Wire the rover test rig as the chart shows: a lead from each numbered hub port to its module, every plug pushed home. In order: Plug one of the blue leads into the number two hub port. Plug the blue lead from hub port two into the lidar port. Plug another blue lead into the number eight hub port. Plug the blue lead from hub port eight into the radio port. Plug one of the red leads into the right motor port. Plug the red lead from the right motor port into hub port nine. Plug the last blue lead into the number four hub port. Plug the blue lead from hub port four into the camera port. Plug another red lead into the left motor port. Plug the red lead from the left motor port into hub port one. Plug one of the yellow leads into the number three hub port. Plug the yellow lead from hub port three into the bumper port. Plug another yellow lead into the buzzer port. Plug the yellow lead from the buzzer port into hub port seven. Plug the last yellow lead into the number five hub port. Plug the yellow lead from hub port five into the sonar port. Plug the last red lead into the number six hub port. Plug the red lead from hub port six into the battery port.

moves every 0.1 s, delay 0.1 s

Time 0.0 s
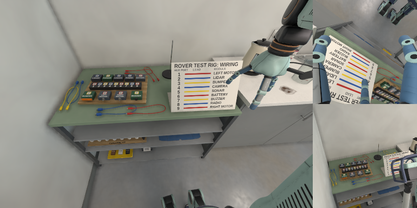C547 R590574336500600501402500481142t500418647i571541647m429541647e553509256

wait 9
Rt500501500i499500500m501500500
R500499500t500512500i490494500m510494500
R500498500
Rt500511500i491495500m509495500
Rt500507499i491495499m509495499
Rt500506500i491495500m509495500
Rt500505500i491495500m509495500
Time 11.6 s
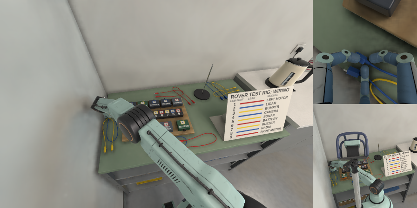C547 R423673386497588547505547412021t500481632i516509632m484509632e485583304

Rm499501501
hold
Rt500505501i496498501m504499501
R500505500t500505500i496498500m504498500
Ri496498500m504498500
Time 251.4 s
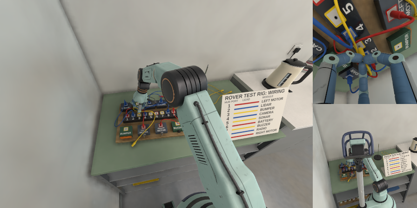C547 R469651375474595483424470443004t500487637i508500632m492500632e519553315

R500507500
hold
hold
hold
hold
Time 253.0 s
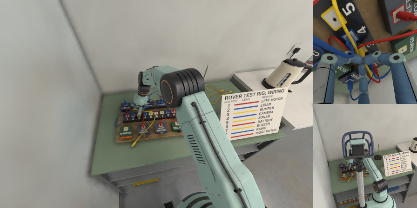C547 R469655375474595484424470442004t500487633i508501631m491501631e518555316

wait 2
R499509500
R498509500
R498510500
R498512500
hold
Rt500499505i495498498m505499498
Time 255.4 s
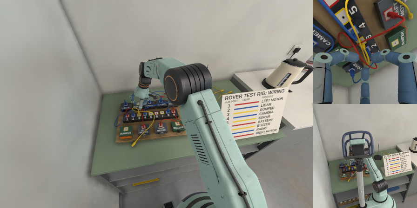C547 R472642377474595484424470443029t500478632i519511633m479512633e521550314

hold
R502498503t500503500i498499500m503498500
R512484518t500501499i497498498m503498498
R521471530499502500500t500502500i498499500m502498500
R516477513495514498500t500502499i496498498m504497498
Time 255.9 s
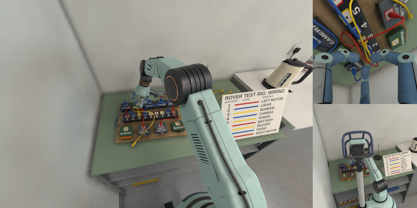C547 R476637382474595483424470443024t500480632i517510632m483510632e524553317

R506490489491526496500t500499500i501501500m500500501
R501495477489531495500t500502499i496498498m504498498
R500496475488532495500t500500501i501501502m499501501
R501496476488532495500
R501496475488532494500i502501502
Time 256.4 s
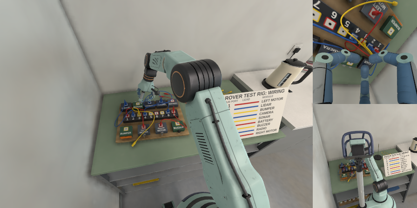C547 R478632375472594480405470493020t500481632i515509632m485509632e526543311

R500496474488532494500
R500497474488532494500
R500498475488532494500
R500498475488531495500
R500499475488531495500
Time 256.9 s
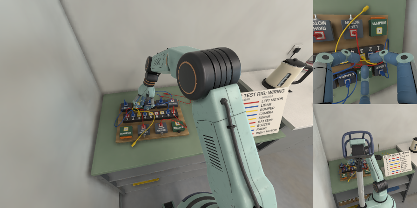C547 R478630361469592477418486556022t500481633i516509633m484509633e528533302

R500501475488532494500
R499503475488532494500
R499506476488532494500
R498509477488531494500
R497512477488531495500
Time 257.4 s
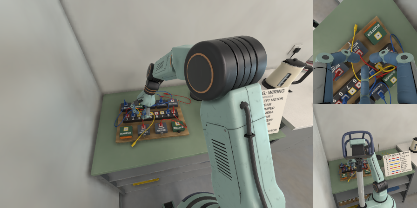C547 R478631349465591477460508591022t500481633i516509633m484509633e530528296

R496519477487532494500
R496524478487531494500
R494529480487531494500
R493532480487531494500
R493533481488531494500
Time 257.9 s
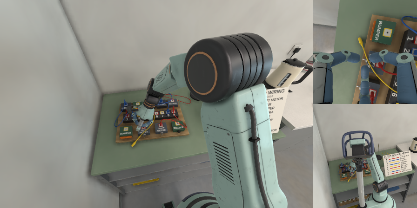C547 R476643337461589477520532592022t500481633i517509633m484509633e529527294

R495531482489529494500
R497518489493517496500
R499506496
hold
hold
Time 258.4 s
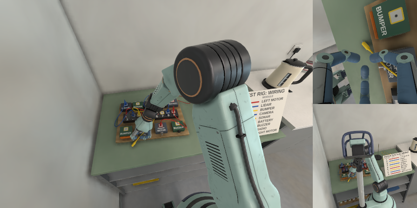C547 R474655329460589479556543571022t500481633i517510633m484509633e525530297

R495509499499500499500
R490519498497500497500
R488523498496500496500
R488522498497500497500
R492518498
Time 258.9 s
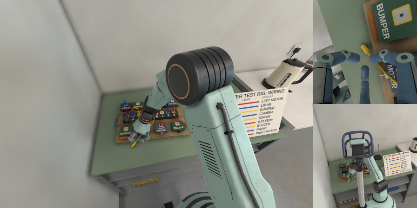C547 R470663328464590475558543569022t500481633i517510633m484509633e519537302

R496513498
R499509499500500500500
R500506500
hold
hold
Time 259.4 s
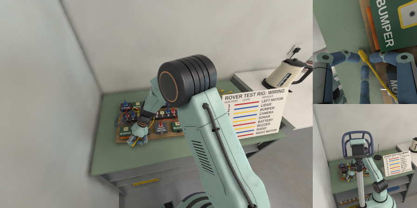C547 R468669328464590474558543569022t500481633i517510633m484509633e517540304

hold
R500501500t500505500i495497500m504497500
R500502500
Rt500505500m505497500
Rt500504500i495498500m505497500
Rt500504500i495498500m505498500
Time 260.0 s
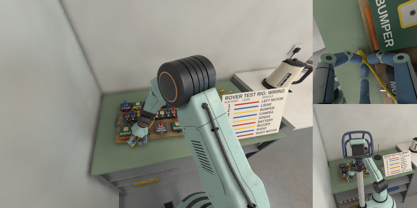C547 R468669328464590474558543569011t500486633i512506633m488506633e517540304

Rt500504500i495498500m505498500
Rt500505500i495497500m505497500
Rt500505500i500500499m500500499
Rt500503500
Rt500503497i493497495m507497495
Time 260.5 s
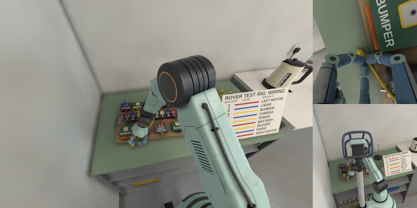C547 R468669328464590474558543569004t500492633i510505634m490505634e517540304

R500496500t500505495i489494492m512494492
R500492500t500507494i485492490m515492490
R500489500
R500485500
R500475500
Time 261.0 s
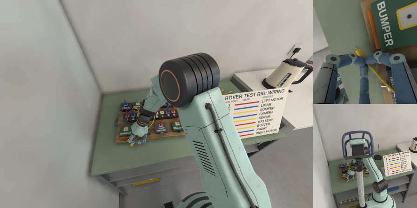C547 R468665328464590474558543569001t500494631i509503634m491503634e518539303

R500469499
R500479499
R500494500
hold
hold
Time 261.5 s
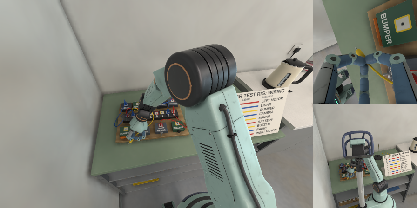C547 R468656328464590474558543569001t500494631i509503634m491503634e521532297

Rt500492507
Rt500488508i491496494m509496494
Rt500489507
Rt500491504i492499494m509499494
Rt500492503i492500495
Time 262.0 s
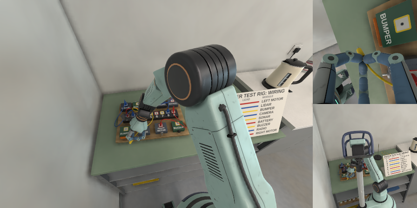C547 R468656328464590474558543569005t500485637i508500633m492501633e521532298

Rt500493501m508500495
Rt500493501
Rt500493501
hold
hold
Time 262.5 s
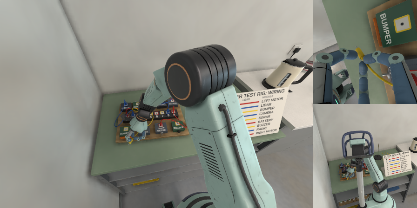C547 R468656328464590474558543569013t500474640i508501633m492501633e521532298

hold
Rt500510498
hold
Rt500510497
Rt500508498
hold
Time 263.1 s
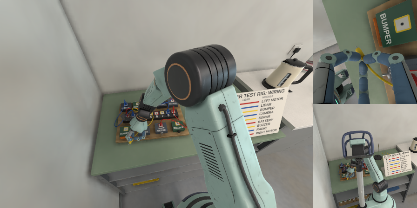C547 R468656328464590474558543569006t500483637i508501633m492501633e521532298

hold
hold
hold
hold
R497476504506495499500
R494453508512490497500
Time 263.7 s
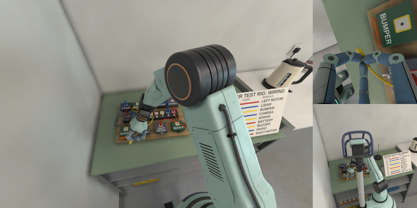C547 R468655328465590474558542570005t500486637i508501633m492502633e521532297

R494445507514489496500
R493446507514490496500
R492445509516489496500
R492447509517488495500
R490447510520486494500
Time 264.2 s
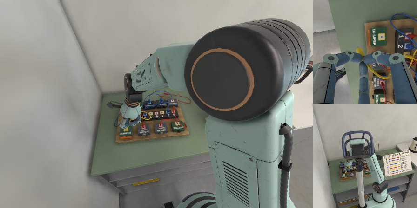C547 R464622334475597498541513591005t500486637i508501633m492502633e528517277

R488454512522484492500
R485484515523483489500
R483518517522482488500
R483541516518483489500
R486550514514485491500
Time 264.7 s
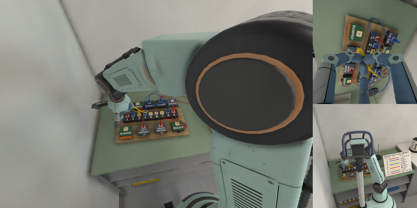C547 R456619342489595530508471595005t500486637i508502633m492502633e522518274

R489555513512486492500
R491553512509487494500
R495544507505492496500
R499533501
R501523499
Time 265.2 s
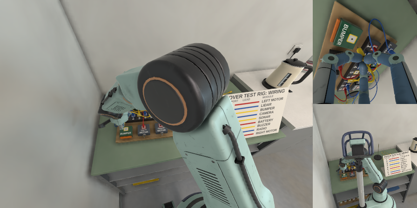C547 R452643347491591541488458590005t500486637i508502633m492502633e509528283

R501515499
R501509500
hold
hold
hold
R501505498
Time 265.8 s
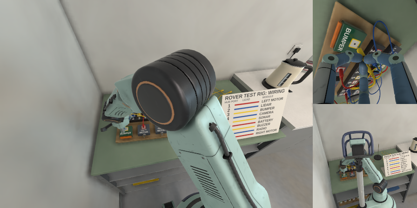C547 R452647347491591541488458590005t500486637i508502633m492502633e508530284

R502509498499500500500
R501508499
R500505500
R500504500
R500505500
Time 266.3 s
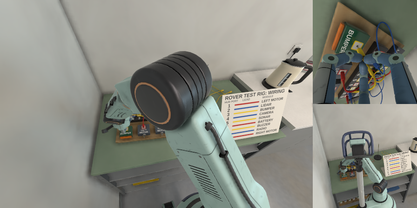C547 R453651347491591540488459590005t500486637i508502633m492502633e507531285

R500507500
R500507500
R500506500
hold
hold
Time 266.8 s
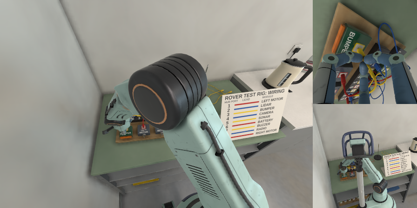C547 R453653347491591540488459590005t500486637i508502633m492502633e506532286

R500504500499500500500
R500507500497500500500
R500509500496500499500
R501510500497500499500
R501510500497500499500t500500499
